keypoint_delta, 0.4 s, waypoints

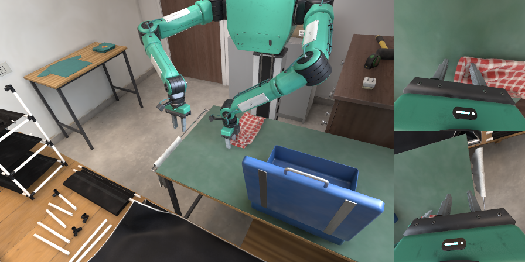R -161 698 850, -7 99 -12, -83 1 55, 39. L 78 844 876, 3 100 3, 52 -4 86, 54. Base. Camera 1610, -7 65 76, 99 11 0

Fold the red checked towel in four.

R499501500 L489501507497501495502500503 B500500500
